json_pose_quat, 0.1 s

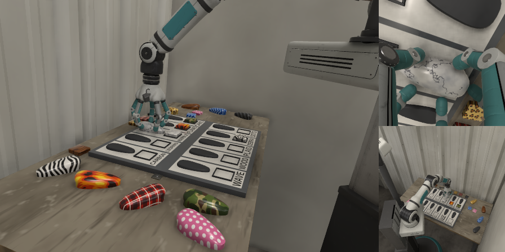R 457 524 42, 0 0 -100, 94 35 0, 72, tips 0 -49 146, 35 -12 144, 28 38 146, -22 30 144, -45 -14 146. Base. Camera -426 639 330, 91 -28 -31, -26 -96 9
{"arm": {"position": [0.457, 0.524, 0.042], "rotation": [0.001, 0.570, 0.822, -0.001], "gripper": 0.072, "thumb": [0.000, -0.049, 0.146], "index": [0.035, -0.012, 0.144], "middle": [0.028, 0.038, 0.146], "ring": [-0.022, 0.030, 0.144], "little": [-0.045, -0.014, 0.146]}, "base": [0.000, 0.000, 0.000]}

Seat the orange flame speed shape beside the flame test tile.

{"arm": {"position": [0.442, 0.532, 0.066], "rotation": [0.000, 0.559, 0.829, -0.002], "gripper": 0.090, "thumb": [0.000, -0.054, 0.146], "index": [0.049, -0.016, 0.146], "middle": [0.032, 0.044, 0.146], "ring": [-0.030, 0.041, 0.146], "little": [-0.050, -0.016, 0.146]}}
